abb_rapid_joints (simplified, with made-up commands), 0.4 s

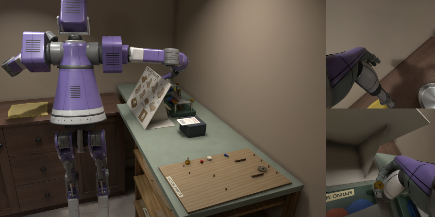R joints 107 100 -114 79 133 -69 -96, 277 -535 108, -1 0 -100, 49 87 -1, 18, tips 15 31 123, 23 65 125, 6 64 124, -10 43 56. L joints 68 42 -40 117 44 -99 47, 496 175 245, 0 0 -100, -100 0 0, 96, tips 15 12 123, 21 -106 124, 4 -106 125, -13 -107 122. Torso joints 513. Base. Camera -1440 -176 725, 90 -19 -39, -19 -98 4
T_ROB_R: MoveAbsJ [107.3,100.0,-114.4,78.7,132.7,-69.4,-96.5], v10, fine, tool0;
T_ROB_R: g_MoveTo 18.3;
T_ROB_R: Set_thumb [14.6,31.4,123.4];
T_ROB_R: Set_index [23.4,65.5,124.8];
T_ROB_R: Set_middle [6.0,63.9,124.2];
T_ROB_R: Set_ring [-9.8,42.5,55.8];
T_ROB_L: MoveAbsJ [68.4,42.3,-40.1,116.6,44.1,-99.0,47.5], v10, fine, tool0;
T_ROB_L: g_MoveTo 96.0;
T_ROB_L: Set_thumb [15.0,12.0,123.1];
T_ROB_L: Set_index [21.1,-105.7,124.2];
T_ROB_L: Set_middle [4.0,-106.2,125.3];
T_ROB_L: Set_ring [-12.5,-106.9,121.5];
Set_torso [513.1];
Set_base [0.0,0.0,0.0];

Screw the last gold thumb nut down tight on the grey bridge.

T_ROB_R: MoveAbsJ [105.5,110.6,-112.1,94.1,122.4,-47.6,-63.6], v200, fine, tool0;
T_ROB_R: g_MoveTo 4.4;
T_ROB_R: Set_thumb [15.2,33.8,122.4];
T_ROB_R: Set_index [23.4,64.6,124.3];
T_ROB_R: Set_middle [6.0,62.9,123.3];
T_ROB_R: Set_ring [-9.8,42.6,55.7];
T_ROB_L: MoveAbsJ [68.0,42.2,-40.3,116.3,43.9,-98.6,47.4], v10, fine, tool0;
Set_torso [514.8];
